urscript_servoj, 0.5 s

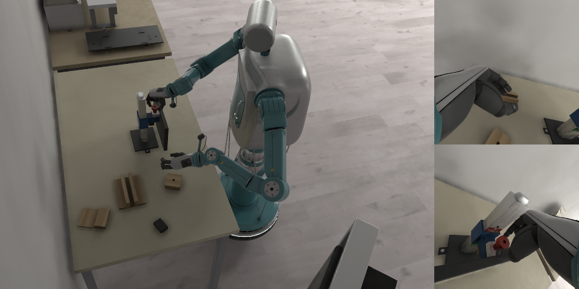R joints 48 10 -59 103 -5 -111 77, 505 -74 220, 15 -7 -99, 88 -45 16, 20, tips 12 22 124, 15 69 125, 7 45 63. L joints -2 62 -25 131 -3 -41 128, 448 236 223, 48 -67 -57, -81 -58 0, 30, tips 16 -24 124, 21 -70 125, 4 -69 125. Torso joints 351. Base. Camera 465 1312 1596, -13 -63 -76, -99 10 9
servoj([0.8436, 0.1697, -1.0266, 1.8062, -0.0928, -1.9426, 1.3446]) # right
rq_move(202) # right
set_thumb([0.012, 0.022, 0.124]) # right
set_index([0.015, 0.069, 0.125]) # right
set_middle([0.007, 0.045, 0.063]) # right
servoj([-0.0297, 1.0771, -0.4340, 2.2904, -0.0526, -0.7222, 2.2297]) # left
rq_move(174) # left
set_thumb([0.016, -0.024, 0.124]) # left
set_index([0.021, -0.070, 0.125]) # left
set_middle([0.004, -0.069, 0.125]) # left
set_torso([0.351])
set_base([0.000, 0.000, 0.0000])

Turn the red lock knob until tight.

servoj([0.8354, 0.2371, -1.0196, 1.8703, -0.0210, -1.8419, 1.2492]) # right
rq_move(190) # right
set_thumb([0.015, 0.019, 0.124]) # right
set_index([0.015, 0.073, 0.125]) # right
set_middle([0.007, 0.044, 0.074]) # right
servoj([-0.0288, 1.0761, -0.4351, 2.2913, -0.0528, -0.7241, 2.2287]) # left
set_index([0.022, -0.069, 0.125]) # left
set_middle([0.005, -0.070, 0.125]) # left
set_base([0.000, 0.000, -0.0001])
